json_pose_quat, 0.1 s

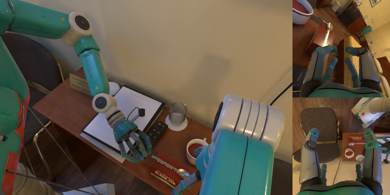R 518 -198 1066, 0 0 -100, 0 100 0, 126, tips 0 -73 123, 72 0 123, 0 72 123, -72 0 123. L 412 -5 863, 43 -84 -32, 21 -25 94, 32, tips 0 23 123, 22 0 123, 0 -22 123, -22 0 123. Camera 368 -325 1517, 12 64 -76, 98 -21 -2
{"right": {"position": [0.518, -0.198, 1.066], "rotation": [0.001, 0.001, -1.000, 0.000], "gripper": 0.126, "thumb": [0.000, -0.073, 0.123], "index": [0.072, 0.000, 0.123], "middle": [0.000, 0.072, 0.123], "ring": [-0.072, 0.000, 0.123]}, "left": {"position": [0.412, -0.005, 0.863], "rotation": [0.572, 0.781, 0.221, 0.116], "gripper": 0.032, "thumb": [0.000, 0.023, 0.123], "index": [0.022, 0.000, 0.123], "middle": [0.000, -0.022, 0.123], "ring": [-0.022, 0.000, 0.123]}}

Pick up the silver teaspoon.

{"left": {"position": [0.421, 0.007, 0.847], "rotation": [0.563, 0.766, 0.262, 0.166], "thumb": [0.000, 0.023, 0.122]}}
